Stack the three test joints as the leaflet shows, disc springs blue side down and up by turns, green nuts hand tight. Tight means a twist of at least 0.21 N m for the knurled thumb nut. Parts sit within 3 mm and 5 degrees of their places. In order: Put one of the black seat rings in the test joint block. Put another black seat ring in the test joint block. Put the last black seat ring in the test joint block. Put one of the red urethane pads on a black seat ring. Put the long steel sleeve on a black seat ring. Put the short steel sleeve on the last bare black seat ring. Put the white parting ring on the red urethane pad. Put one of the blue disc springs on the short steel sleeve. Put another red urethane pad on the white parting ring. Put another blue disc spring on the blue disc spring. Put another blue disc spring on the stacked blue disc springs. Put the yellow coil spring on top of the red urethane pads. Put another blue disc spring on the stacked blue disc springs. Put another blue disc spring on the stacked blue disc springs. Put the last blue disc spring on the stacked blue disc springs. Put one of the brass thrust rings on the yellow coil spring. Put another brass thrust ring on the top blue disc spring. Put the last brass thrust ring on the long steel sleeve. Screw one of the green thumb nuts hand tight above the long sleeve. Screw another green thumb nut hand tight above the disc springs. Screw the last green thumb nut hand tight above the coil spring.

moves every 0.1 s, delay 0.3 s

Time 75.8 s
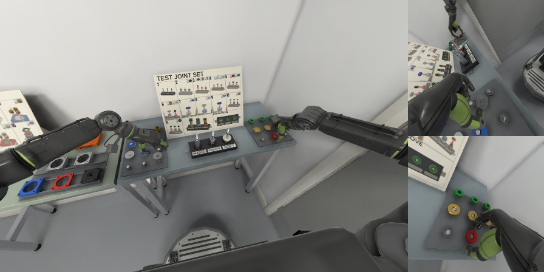C548 R588623360500600500511500599048t515516625i524578626m506578626r490540566l478539559e625556272 L446623335500600500403500476027t515482610i516425610m507456574r490460566l479461559e381566270 E490548

hold
L498509498
L497518498
L498520498
L499515499
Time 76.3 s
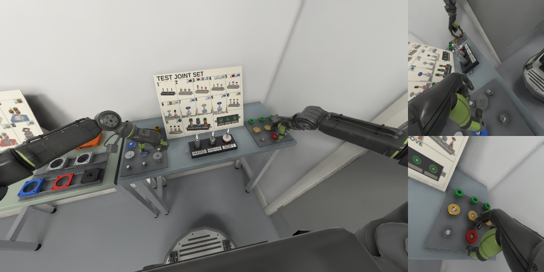C548 R588623360500600500511500599048t515516625i524578626m506578626r490540566l478539559e625556272 L446624335500600500403500476031t516485607i516422608m506456574r490460566l478461560e381567270 E490548

L500508499
hold
hold
hold
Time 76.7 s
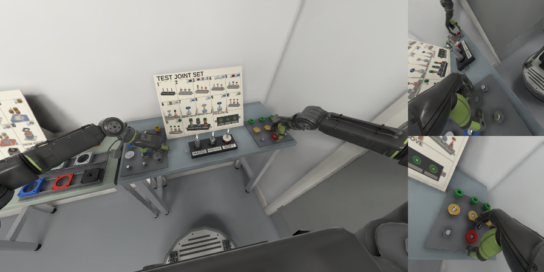C548 R588623360500600500511500599048t515516625i524578626m506578626r490540566l478539559e625556272 L445632334500600500403500476031t516485607i516422608m506456574r490460566l478461560e382570270 E490548

hold
L499500499
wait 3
Lt501495499i501505500
L499501499
Li501505500
Lt500496500i500505500
Lt500497500i500505500
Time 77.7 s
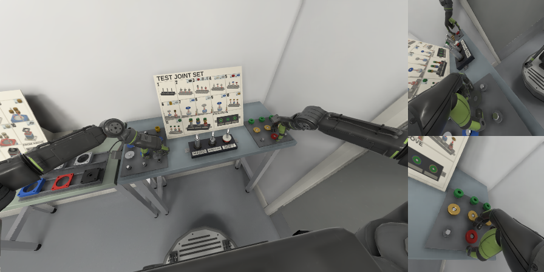C548 R588623360500600500511500599048t515516625i524578626m506578626r490540566l478539559e625556272 L445632334500600500403500476026t516481606i517425607m506456574r490460566l478461560e382570270 E490548

Li500505500
Lt500502500i500501500
Lt500499499i500502499m500500498r500500498l501500498
L499500499i500503499m500500497r500500497
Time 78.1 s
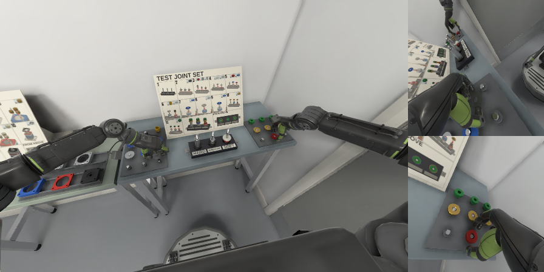C548 R588623360500600500511500599048t515516625i524578626m506578626r490540566l478539559e625556272 L445632334500600500403500476021t516479606i517429607m506456574r490460566l478461560e382570270 E490548

Lt500496499i500504499m500500497l501500497
Lm500500497r500500497l501500497
Lm500500497r500500497
Lm500500497r500500497l500500498
Lm500500497r500500497l500500498
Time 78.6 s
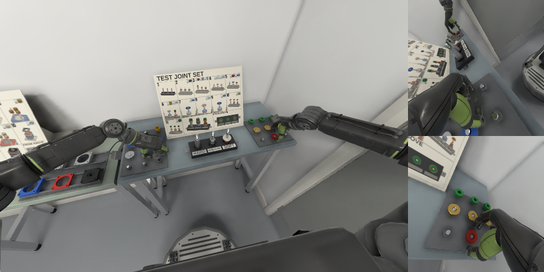C548 R588623360500600500511500599048t515516625i524578626m506578626r490540566l478539559e625556272 L445632334500600500403500476020t516478606i517430607m506456571r490460563l479461557e382570270 E490548

hold
L500497499t500498500m500500497r500499498l500499498
L500494499
L500489500
